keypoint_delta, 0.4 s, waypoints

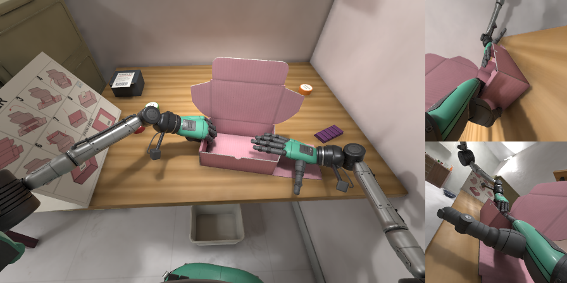R 194 532 344, -54 83 15, -77 -56 30, 96, tips 122 13 44, 26 144 97, 4 154 102, -18 145 98, -36 128 79. L -31 503 424, 26 89 36, -96 23 13, 5, tips 15 -37 123, 21 -56 124, 4 -59 124, -12 -61 122, -28 -64 110. Base. Head 8 45. Camera 528, -1 77 64, 100 1 0

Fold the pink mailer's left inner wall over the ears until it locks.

R500503502501499490500503496i500500500m500500500r500500500l498498502 L501523470506461561496463563t502489496i500501500m500502499r500502499l501505499 B500500500 E500500
